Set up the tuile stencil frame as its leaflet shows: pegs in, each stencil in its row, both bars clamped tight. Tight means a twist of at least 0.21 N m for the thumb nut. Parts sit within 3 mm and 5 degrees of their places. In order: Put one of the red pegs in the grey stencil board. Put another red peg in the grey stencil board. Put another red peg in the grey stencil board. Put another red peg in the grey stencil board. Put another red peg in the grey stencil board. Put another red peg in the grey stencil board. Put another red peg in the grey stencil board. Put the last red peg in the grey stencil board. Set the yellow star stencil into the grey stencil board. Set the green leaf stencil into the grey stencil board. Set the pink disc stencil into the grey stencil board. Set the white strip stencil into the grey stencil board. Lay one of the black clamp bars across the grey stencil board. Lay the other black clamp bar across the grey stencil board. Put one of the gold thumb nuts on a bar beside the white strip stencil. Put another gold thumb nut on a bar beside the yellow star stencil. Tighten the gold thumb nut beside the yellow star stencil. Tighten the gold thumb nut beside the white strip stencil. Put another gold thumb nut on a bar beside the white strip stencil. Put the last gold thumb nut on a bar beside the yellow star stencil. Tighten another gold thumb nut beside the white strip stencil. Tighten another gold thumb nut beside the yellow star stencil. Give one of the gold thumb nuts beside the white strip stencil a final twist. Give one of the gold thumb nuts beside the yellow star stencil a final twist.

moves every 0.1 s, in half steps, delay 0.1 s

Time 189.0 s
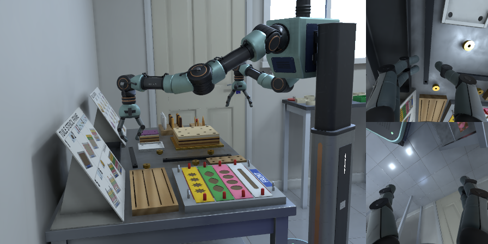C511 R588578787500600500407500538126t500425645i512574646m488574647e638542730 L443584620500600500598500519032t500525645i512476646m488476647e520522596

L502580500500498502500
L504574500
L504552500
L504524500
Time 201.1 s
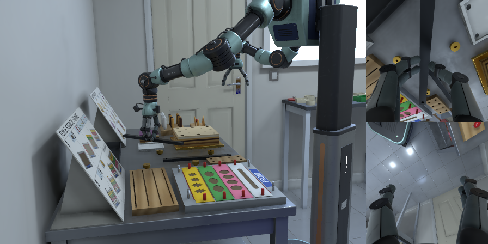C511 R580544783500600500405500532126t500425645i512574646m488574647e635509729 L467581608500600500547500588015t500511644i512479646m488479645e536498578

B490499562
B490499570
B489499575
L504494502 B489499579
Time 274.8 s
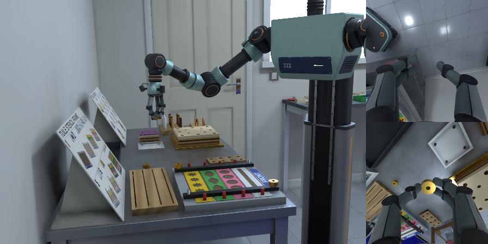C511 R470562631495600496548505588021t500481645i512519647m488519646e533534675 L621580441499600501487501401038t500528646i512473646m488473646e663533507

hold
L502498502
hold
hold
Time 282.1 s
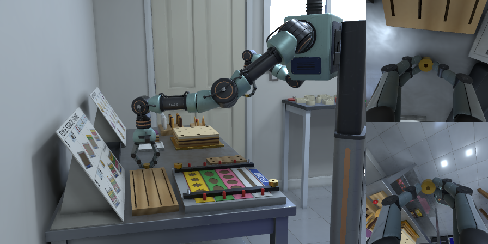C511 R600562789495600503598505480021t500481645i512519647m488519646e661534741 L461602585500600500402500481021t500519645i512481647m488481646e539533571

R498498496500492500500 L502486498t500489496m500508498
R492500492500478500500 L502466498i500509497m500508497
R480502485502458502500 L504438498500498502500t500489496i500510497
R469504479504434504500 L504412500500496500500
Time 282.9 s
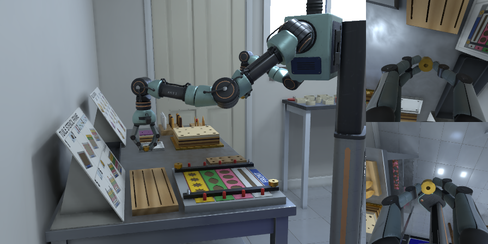C511 R591564783490599502591508542021t500481645i512519647m488519646e655537738 L462583587499600500405500469021t500519645i512481647m488482646e540533568

R455506470508404502500 L514494549500408498500
R455506470510406502500 L514498549500404498500
R455508468510404500500 L516496549500402500500
R457508469512402500500 L516496551500400500500
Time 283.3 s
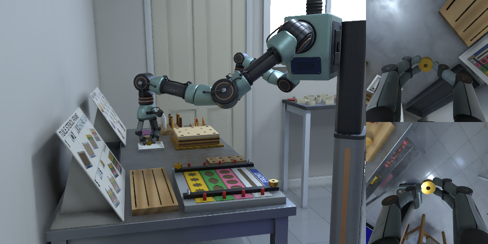C511 R581566777488599500544505590021t500481645i512519647m488519646e647540733 L464581596500600500440500420020t500519645i512481647m488481646e540534573

R459508469512404500500 L516498549502402500500
R459508467512404498500 L516498549502402500500
R459508467512406496500 L516498547500404500500
R461508465512406496500 L514496549500404500500
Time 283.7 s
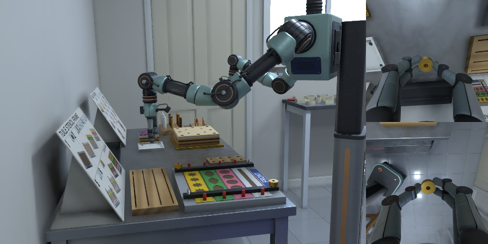C511 R572568771489599500475497597021t500481645i512519647m488519646e637541727 L467581606500600500507500400020t500519645i512481647m488481646e541536579

R463510463510404496500 L514496551500402500500
R465508463510402496500 L514496551500402500500
R467506463510404494500 L516496549500402500500
R469508459510402492500 L516496549502402500500
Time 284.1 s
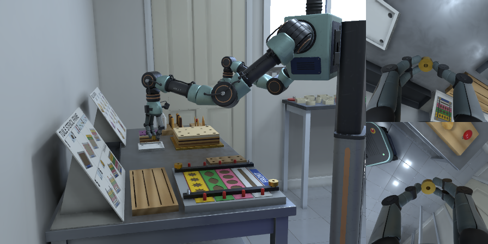C511 R563571764491600501419493559021t500481645i512519647m488519646e629542720 L470580617500600500569500428020t500519645i512481647m488481646e542536586

R471508457508402492500 L516496549502402500500
R472508455506402492500 L514496549500400500500
R474508455506404492500t500515494m500489497 L516496551500400500500
R475508457504404492500 L514496549500404500500
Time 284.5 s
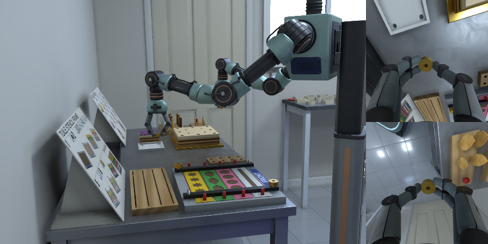C511 R557573755496600502400496492021t500481645i512519647m488519646e622542713 L473580627500600501600500491020t500519645i512481647m488481646e544536594

R478508453502402492500 L516498551500402500500
R478506453502402494500 L516496551500402500500
R480506451500402494500 L516496551500400500500
R482506451498402492500 L516496549500400502500
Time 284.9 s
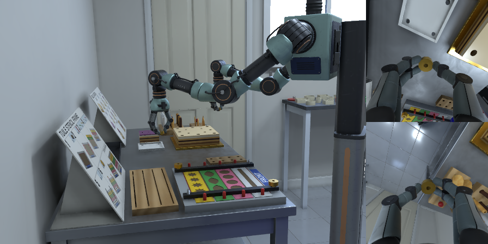C511 R551575746500600503428502431021t500481645i512519647m488519647e616542705 L475580638500600500583500556020t500519645i512481647m488481646e545535601

R484506453496406494500 L516496547500404502500
R482508453494404494500 L516496551502402500500
R479508457496404498500 L514496549500402500500
R473506459496402502500 L516498551500400500500
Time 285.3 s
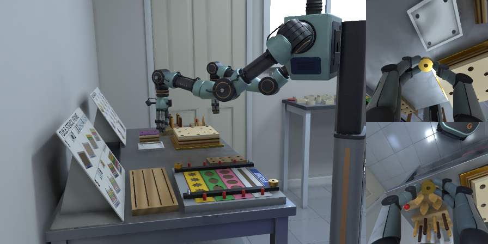C511 R547577736503600501489502401021t500481645i512519647m488519647e612541698 L478580648500600500526500597020t500519645i512481647m488481646e547533608

R471508461496406504500 L514496549500404500500
R469506465498408504500 L516496547500408500500
R473506469498420504500 L513494538500420500500
R481504477500442504500 L511496528502440502500
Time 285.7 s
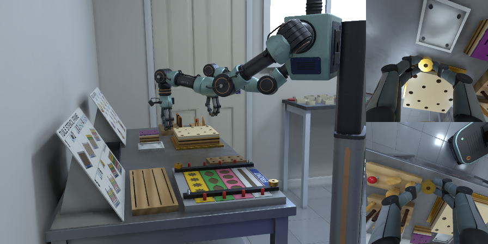C511 R541579728501600500555500416021t500481645i512519647m488519647e609539693 L481580659500600500458500591020t500519645i512481647m488481646e547528615

R490500486500466502500 L507496516502464502500
R498498492500486502500 L506498506500484500500
hold
hold
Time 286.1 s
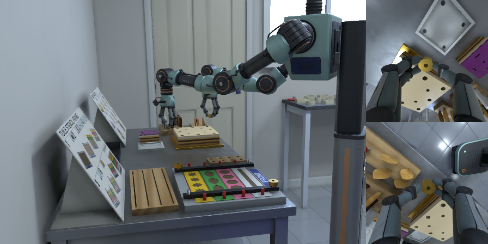C511 R537580725500600500576500436021t500481645i512519647m488519647e608539691 L482580663500600500433500574020t500519645i512481647m488481646e548527618

hold
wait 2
R504498502 L506496496
hold
hold
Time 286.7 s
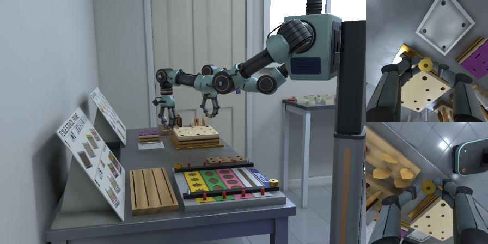C511 R537580725499600500576500435021t500481645i512519647m488519647e608539691 L482580663500600500433500574020t500519645i512481647m488481646e548527618

R504496500
hold
hold
B498503500
B494507500
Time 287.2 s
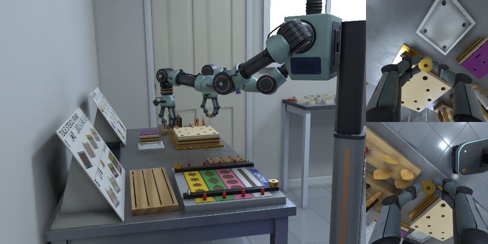C511 R538580725499600500576500435021t500481645i512519647m488519647e609539691 L482580663500600500433500574020t500519645i512481647m488481646e548527617

B489513500
B484519500
B480525500
B476529500
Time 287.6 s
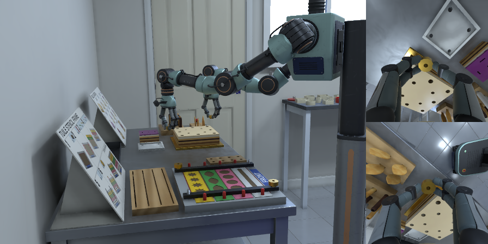C511 R539580718499600500576500435021t500481645i512519647m488519647e609539685 L483580656500600500433500574020t500519645i512481647m488481646e549527611

B472533501
B468538501
B466542500
B462546500
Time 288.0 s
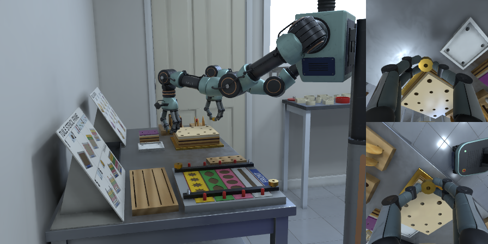C511 R541580699499600500576500436021t500481645i512519647m488519647e612539667 L486580636500600500433500574020t500519645i512481647m488481646e551527593

B460548501
B457551501
B455555500
R502498498 B453557500
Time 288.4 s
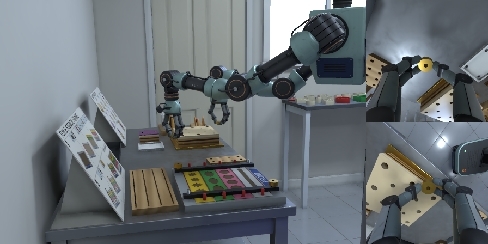C511 R545580672499600500577500436021t500481645i512519647m488519647e615539642 L489580609500600500433500574020t500519645i512481647m488481646e555527568

B453557501
B452558501
B452558501
B452558501
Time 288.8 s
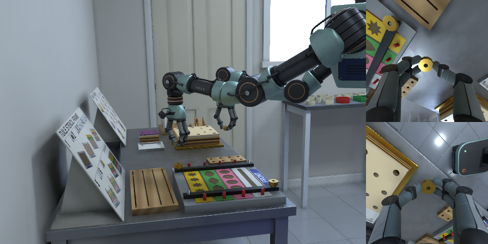C511 R549580640499600500577501436021t500481645i512519647m488519647e619539611 L493580578500600500433500574020t500519645i512481647m488481646e559527537

B453557501
B454555500
B454555500
B458550501
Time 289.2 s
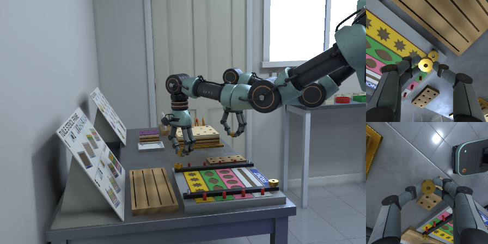C511 R553580610500600500577500436021t500481645i512519647m488519647e623539580 L497580547500600500433500574020t500519645i512481647m488481646e563527505

B460548501
B463545501
B466541500
B469538500
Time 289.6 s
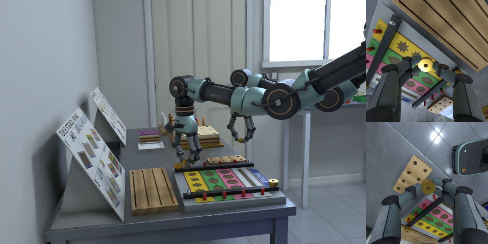C511 R556580584499600500577501436021t500481645i512519647m488519647e627539554 L501580521500600500432500574020t500519645i512481647m488481646e567527479

B473533500
B477528501
B481522501
B486517500
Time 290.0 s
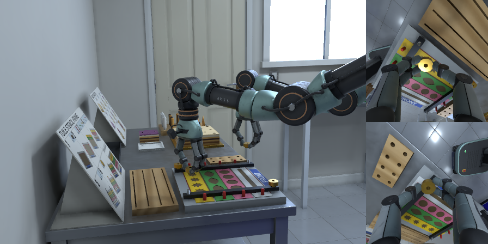C511 R558580566499600500577501436021t500481645i512519647m488519647e629539535 L503580503500600500432499574020t500519645i512481647m488481646e570527461

B490512500
B495507500
hold
hold
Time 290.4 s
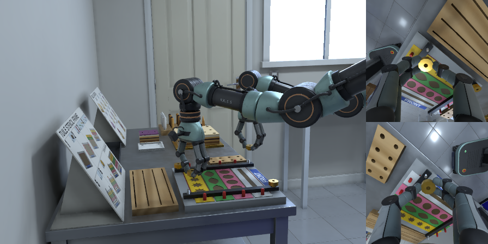C511 R559580561499600500577501436021t500481645i512519647m488519647e630539528 L504580498500600500432500574020t500519645i512481647m488481646e571527453

hold
hold
hold
hold
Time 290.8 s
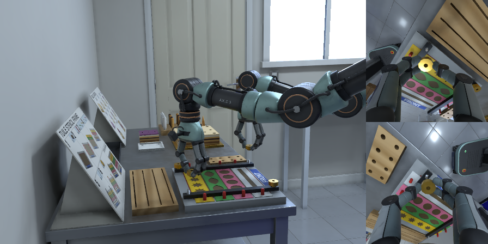C511 R559580561499600500577500436021t500481645i512519647m488519647e630539528 L504580499500600500432500574020t500519645i512481647m488481646e571527453

hold
hold
hold
hold
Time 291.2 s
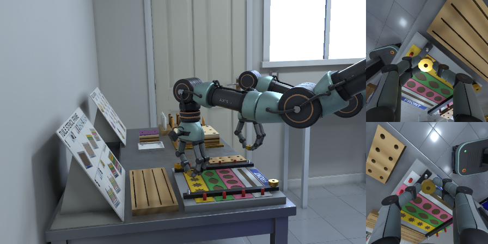C511 R559580561499600500577500436021t500481645i512519647m488519647e630539528 L504580498500600500432500574020t500519645i512481647m488481646e571527453

R502512502 L494512492
R500528506500498500500 L486528486500498500500
R500538506 L484536485
R498534504 L490532492
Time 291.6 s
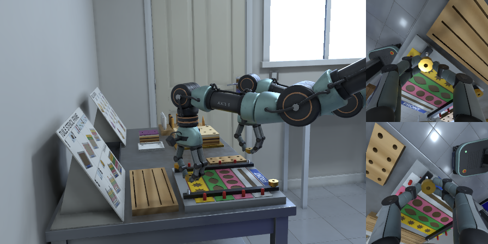C511 R559584562500600500577500437021t500481645i512519647m488519647e631539529 L502584497500600500432500573020t500519645i512481647m488481646e569526453

R502522502 L498522494
hold
hold
hold
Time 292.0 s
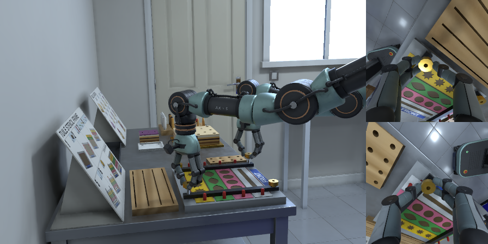C511 R559588563500600500578500437021t500481645i512519647m488519647e631539529 L501588496500600500432500573020t500519645i512481647m488481646e568525452

hold
hold
R500498498
hold
hold
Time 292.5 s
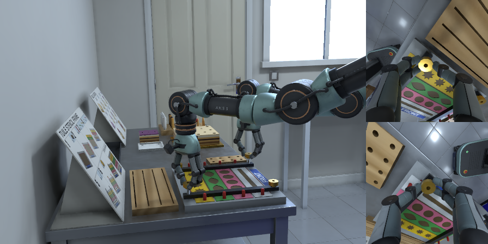C511 R558588562500600500578500437021t500481645i512519647m488519647e631539529 L501588496500600500432500573020t500519645i512481647m488481646e568525452

hold
hold
R502500500 L504498498
R502502500 L504502498
R504506500 L504506498
